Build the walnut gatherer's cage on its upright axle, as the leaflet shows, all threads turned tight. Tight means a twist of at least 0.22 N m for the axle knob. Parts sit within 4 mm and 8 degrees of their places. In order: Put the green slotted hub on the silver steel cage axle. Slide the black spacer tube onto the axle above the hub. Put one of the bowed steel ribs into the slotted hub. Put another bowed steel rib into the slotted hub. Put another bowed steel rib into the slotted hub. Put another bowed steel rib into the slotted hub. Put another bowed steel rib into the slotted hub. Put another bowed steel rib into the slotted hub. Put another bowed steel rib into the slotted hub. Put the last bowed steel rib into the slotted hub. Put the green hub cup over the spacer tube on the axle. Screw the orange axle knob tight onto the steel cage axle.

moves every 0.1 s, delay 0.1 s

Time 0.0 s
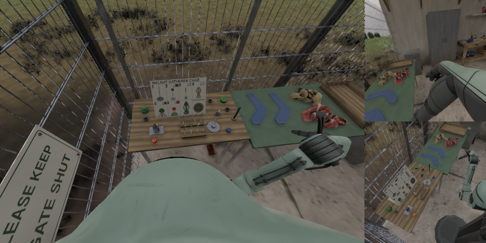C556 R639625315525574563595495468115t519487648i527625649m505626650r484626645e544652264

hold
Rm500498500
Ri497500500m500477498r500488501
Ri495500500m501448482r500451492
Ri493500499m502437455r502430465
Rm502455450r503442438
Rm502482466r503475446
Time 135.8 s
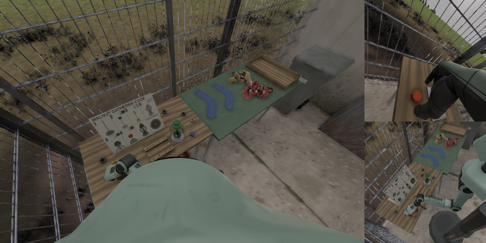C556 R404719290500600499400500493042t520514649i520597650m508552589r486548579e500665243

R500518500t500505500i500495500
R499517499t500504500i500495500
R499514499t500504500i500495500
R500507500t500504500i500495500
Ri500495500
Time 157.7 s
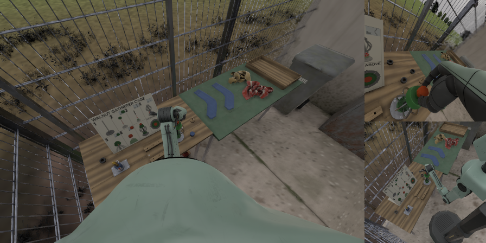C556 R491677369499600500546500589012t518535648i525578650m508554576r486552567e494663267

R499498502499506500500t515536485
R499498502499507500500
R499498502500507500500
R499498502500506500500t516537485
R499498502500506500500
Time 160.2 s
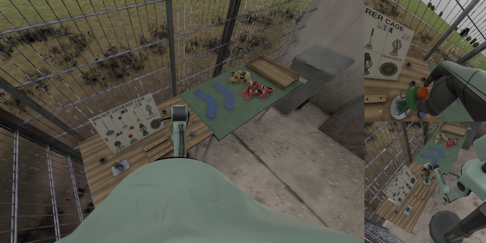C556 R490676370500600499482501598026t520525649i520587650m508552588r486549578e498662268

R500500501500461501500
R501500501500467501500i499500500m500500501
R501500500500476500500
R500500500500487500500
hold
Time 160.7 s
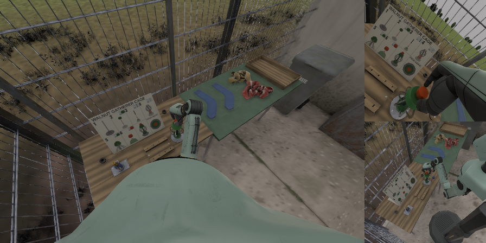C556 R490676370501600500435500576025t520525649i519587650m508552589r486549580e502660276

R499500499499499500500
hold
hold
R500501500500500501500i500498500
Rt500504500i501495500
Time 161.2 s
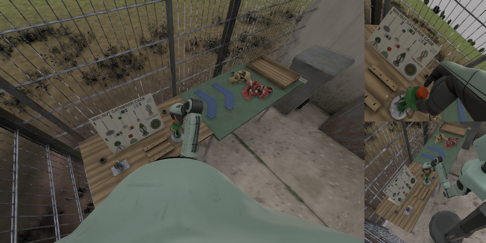C556 R490676370500600499434501575025t520525649i519587650m508552589r486549580e503660277

R501501499i501494500
R501501499t500504500i501494500
Rt499504500i500494500
Rt500504500i500499500
Rt500504500
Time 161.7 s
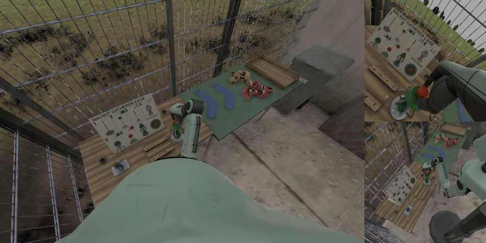C556 R491676370500600499434500575016t519531649i520582651m508552589r486549580e503660276

Rt500506499i501490498
Rt502519495i504476493m500500497r500500497
Rt503531489i506465486m500500496
Rt504534487i507463484m500500496r500500496
Rt504535487i506463485m500500496r500500497
Rm500500496r500500497
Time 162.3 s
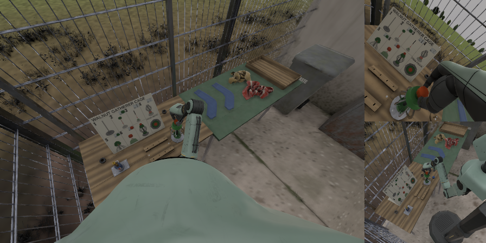C556 R491676370500600499434500575013t519534648i520578650m508552585r487549575e503660276

R500499498500503500500t504534487m500500496r500500497
R500499498501507500500m500500496r500501497
R500499498500512500500
R500499498500515500500m500500496r500501497
R500499499500516499500
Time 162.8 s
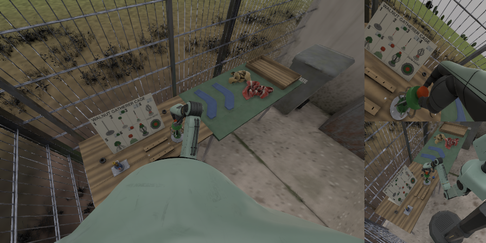C556 R491676370499600500447500585012t516534648i521578650m508552579r486550571e502661272

R500499499500516499500t509533488m500501498r500501497
R500499499500516500500
R500499499500517500500
R500499499500517500500t513533488m500501499r500501499
R500499499500516500500
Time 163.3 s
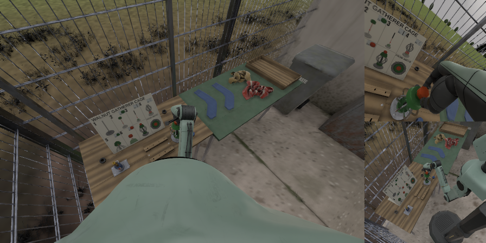C556 R491676370499600500475500597011t511535647i522577650m508554576r486551568e499662267

R501499499500512499500t516533487
R501499499500508499500
R500499498500507500500
R500499498500507500500t518534487i505465485
R500499498500507500500
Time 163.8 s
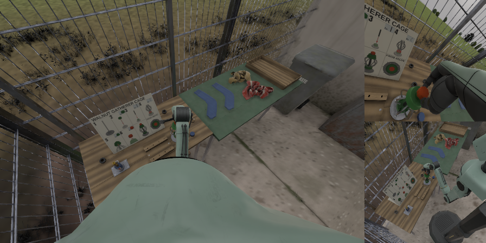C556 R491677369500600500490500599011t511535647i522577650m508554576r486552567e498663265

R500499498500506500500t519534487
R500499499500506499500
R499499499500507499500t520533487
R499499498499507500500t521534487
R500499498499506500500
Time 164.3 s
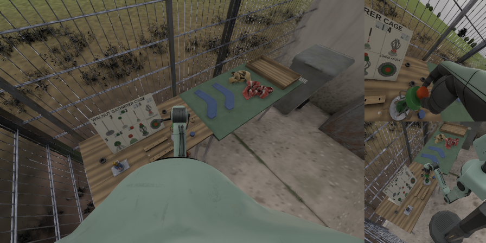C556 R491677370500600501500499600011t511535647i524577650m508554576r486552567e497663265

R500500499500500500500t522534487
hold
R499499499t523535486
hold
hold
R498499498499505500500t524535486
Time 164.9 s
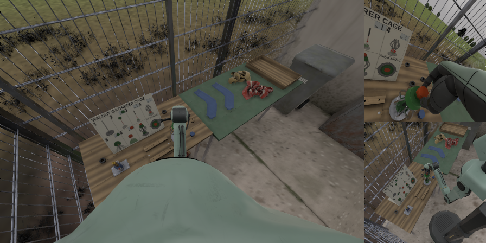C556 R491677370500600501499499600011t513535647i524577650m508554576r486552567e497663265

R497499498499509499500
R496499498499513499500
R496499498499516500500
R497498498500518500500
R497498498500518500500
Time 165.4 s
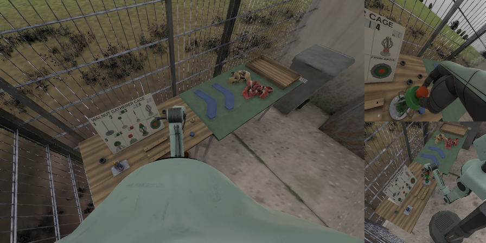C556 R491677369500600500518500598012t516534648i524577650m508554576r486552567e495663265

R497498498499518500500
R497498499499518500500
R498498499499518500500
R498498499499517500500
R498498499499513500500
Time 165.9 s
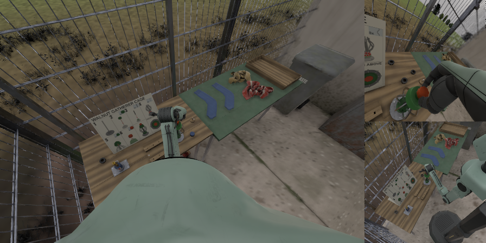C556 R490677369500600500547500588013t517534648i524577650m508554576r486552567e493662267

R498498499499510500500
R499498498499509500500
R499498498499508500500
R499498499499508500500
R499498499499507500500
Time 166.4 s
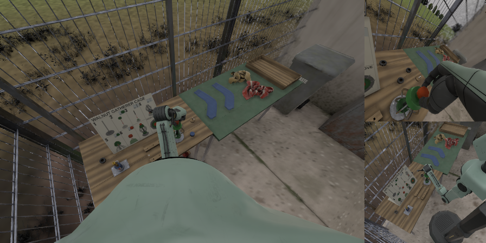C556 R490677369500600500558499581012t515534648i525577650m508554576r486552567e492662269

hold
R499498498499504500500
hold
hold
Rt512519495i499480493
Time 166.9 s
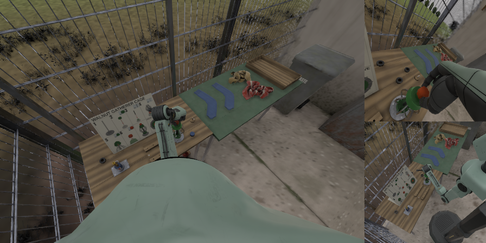C556 R490677369501600500561499579012t514534648i525577650m508554576r486552567e492662269

Rt501500500i500499500
R499497498t500499500i500501500
Rt502499500
Ri500499500
R501499499500500501500t501499500i500499499
R501500500500490501500t501495500i500502499m500500501r500500501
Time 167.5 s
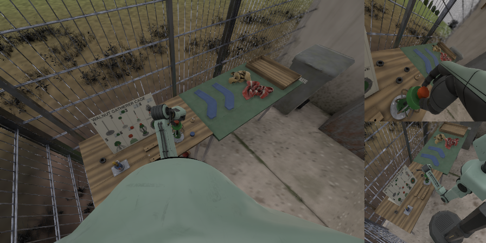C556 R490676369500600500562500578016t514532648i525581651m508554576r486552567e492662270

R501500500500480500500t503492500i497506499m500499506r500498505
R500499499500471500500t504494500i496508499m500499507r500497508
R500499500500466500500t503497501i495504500m500500507r500497508
R501500501500464501500t502500501i497500500m500500507r500499506
R500500501500463501500m500499506r500500504
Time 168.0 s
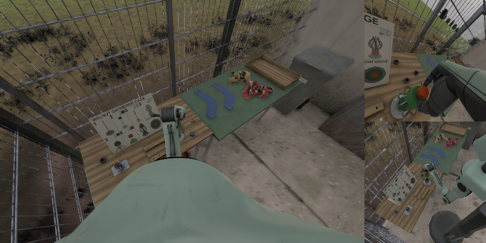C556 R490676369501600499518501598027t518525648i520588650m508553584r487548576e496663266

R500500501501463501500t501501500
R500500500500462501500m500500502r500500502
R500500500500462501500r500500501
R501499501500468501500
R501499501500476500500
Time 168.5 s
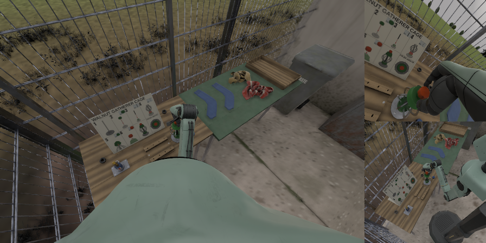C556 R490676369501600500449500586025t519526649i520587650m508553589r486548580e501661273

R500499500500486500500
hold
hold
hold
hold
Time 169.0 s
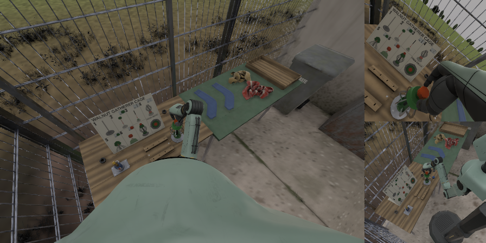C556 R490676369501600500435501576025t519526649i520587650m508553589r486548580e502660276

R500501501
R500501501500499501500t500504500i500496500
Rt500505500i500495500
Ri500495500
Rt500504500i500495500
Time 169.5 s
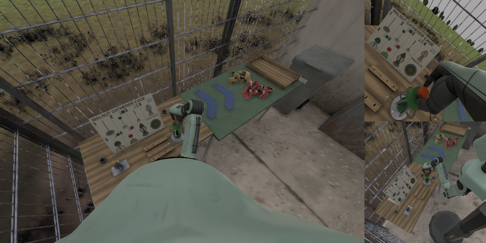C556 R490676370500600500435500576018t519530649i520583650m508553589r486548580e503660276

Rt500504500i500495500
Rt500504500i500494500
Rt501511497i502487497m500500499r500500499
Rt502525492i504475491m500500496r500500496
Rt504535486i506465485
Rt504534487i506467486m500500496r500500496
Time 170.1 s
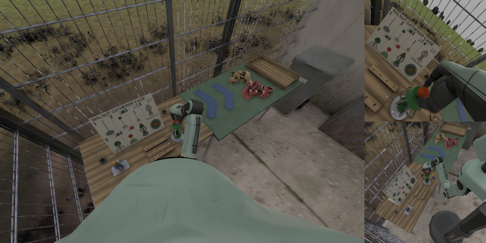C556 R490676370500600500435500576013t519533648i521578650m508553586r486548577e503660275

Rt504535487i505465486m500500496r500500497
Ri502465485m500500496r500500497
R499499499499503499500m500500496r500501497
R500499500499507499500
R500499500500511500500m500500496r500501497
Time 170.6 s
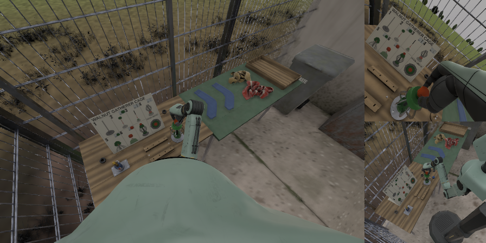C556 R490677370500600499438501578012t518534648i520578650m509553580r486549572e502660275

R501499500500514500500
R501499500500516500500t508535487m500501497r500501497
R501499500500516499500
R502499500500512499500
R502499500500508499500t513535487i506466486r500501499
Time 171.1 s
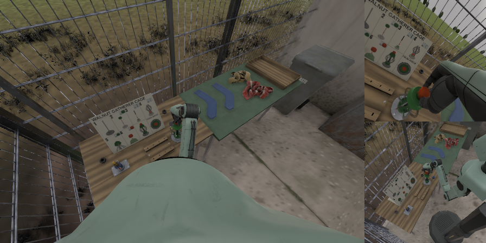C556 R490677369499600500459500591012t513534648i521577650m509554576r486551568e501662270

R503499500500506499500
R502499500500506500500
R501499500500506500500t513535486
R501499500499507499500
R501499500499511499500t515536486
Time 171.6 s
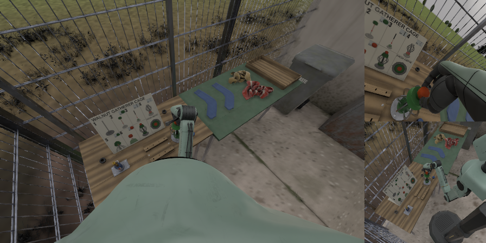C556 R490677370499600500469499595012t514534648i525577650m509554576r486551567e499662268

R501499500499515499500
R501499499500516499500
R502499499500516499500t519536486
R502499500499513499500
R501500499500498500500t523536486i501467485
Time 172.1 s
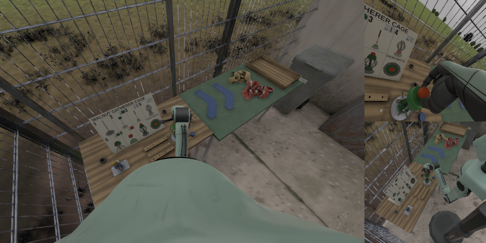C556 R490677369499600500494500600010t510535647i526576650m509554576r486551567e498663265

hold
Rt526536486i502468486
hold
Rt527538485i504469488
Rt520529492i503477492
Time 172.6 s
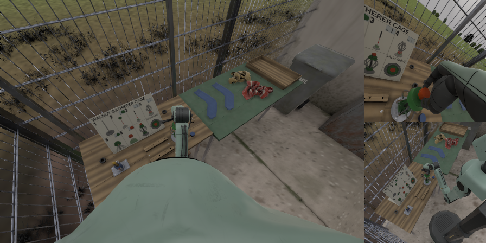C556 R490677370499600501488499599012t509534647i522576650m509554576r486551567e499663265

Rt506510498i498490497
R497501499t494498499i492500499
hold
Rt500499500i498500499
Rt501499500
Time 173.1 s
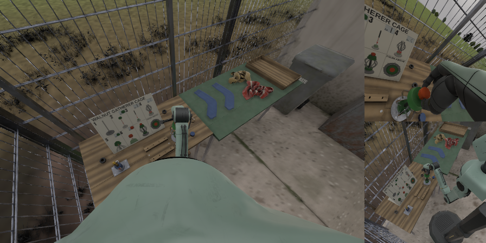C556 R490677369499600501489499599015t508532647i523579650m509554576r486551567e499663265

Rt501497500i498501500
R500499500t504493501i498505500m500499504r500499503
R499495500t507491501i498510500m500498508r500497507
R500488499t507491501i498513500m500498509r500497508
R502481500500500501500t506491501i500511500m499500507r500499507
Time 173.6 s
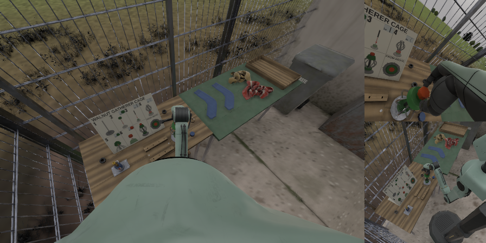C556 R490675370499600501490499599026t514525648i520588650m509552582r487549572e498663267

R508477504499500506500t504493500i500506500m499501505r500500505
R516475509498501512500i500502500
R525478514498502518500m500500502r500500502
R533482518497502522500i500499500
R536485519497502524500m500500501
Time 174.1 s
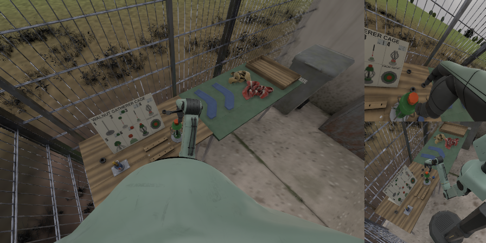C556 R498663374478598499492500600039t519517648i519596650m508552589r486548579e506659279

R536487520498502524500
R531490518498502520500
R522493513498502515500
R512496508499502509500
hold
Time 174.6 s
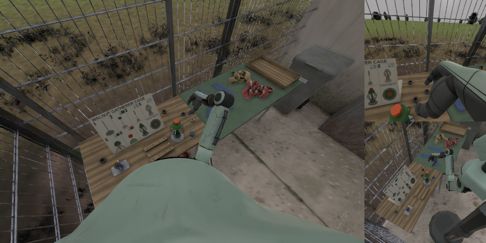C556 R512657383444583495495502600038t519516648i519595650m508552589r486548579e518653288

hold
hold
hold
hold
hold
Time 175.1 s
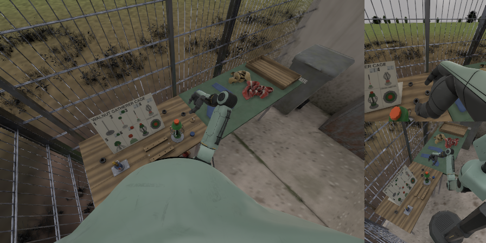C556 R512656383443582496495502600038t519516648i519595650m508552589r486548579e518653288

hold
hold
hold
hold
hold
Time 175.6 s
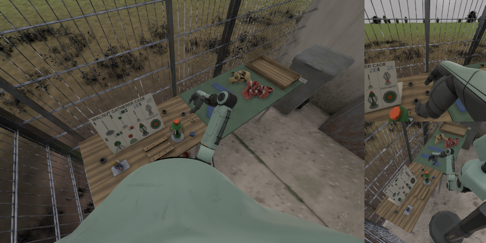C556 R512656383443582496495502600038t519516648i519595650m508552589r486548579e518653288

hold
hold
hold
hold
hold
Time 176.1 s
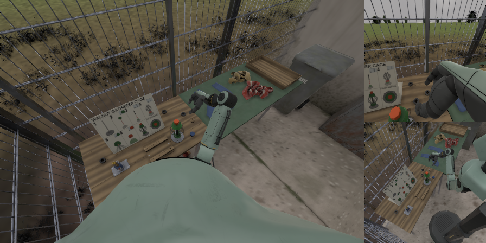C556 R512656383443582496495502600038t519516648i519595650m508552589r486548579e518653288

done
